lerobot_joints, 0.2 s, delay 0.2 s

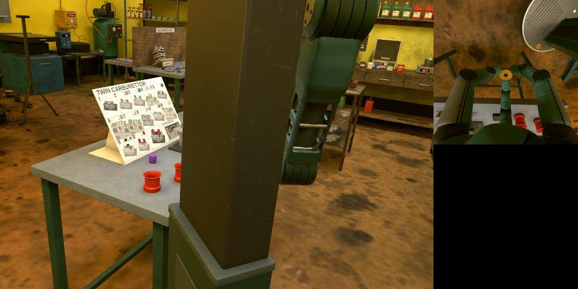R joints -68 10 106 -34 -92 -129, 281 328 90, 0 0 -100, -99 -15 0, 19, tips 0 -18 152, 16 9 152, -15 9 153. Torso joints 816. Base. Camera -376 -479 545, 43 84 -35, 90 -43 7
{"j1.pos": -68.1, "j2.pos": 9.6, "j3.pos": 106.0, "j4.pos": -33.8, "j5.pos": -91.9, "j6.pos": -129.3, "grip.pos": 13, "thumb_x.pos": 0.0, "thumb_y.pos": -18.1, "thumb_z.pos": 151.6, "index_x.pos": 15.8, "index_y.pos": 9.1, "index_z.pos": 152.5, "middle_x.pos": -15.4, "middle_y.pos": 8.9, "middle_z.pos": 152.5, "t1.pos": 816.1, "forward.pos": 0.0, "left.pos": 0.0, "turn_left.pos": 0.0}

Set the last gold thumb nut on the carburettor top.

{"j1.pos": -68.1, "j2.pos": 9.6, "j3.pos": 106.2, "j4.pos": -34.0, "j5.pos": -92.4, "j6.pos": -129.0, "grip.pos": 3, "thumb_x.pos": 0.0, "thumb_y.pos": -8.4, "thumb_z.pos": 147.5, "index_x.pos": 1.2, "index_y.pos": 0.9, "index_z.pos": 144.9, "middle_x.pos": -0.9, "middle_y.pos": 0.7, "middle_z.pos": 144.9, "t1.pos": 816.1, "forward.pos": 33.0, "left.pos": 1.0, "turn_left.pos": 3.2}
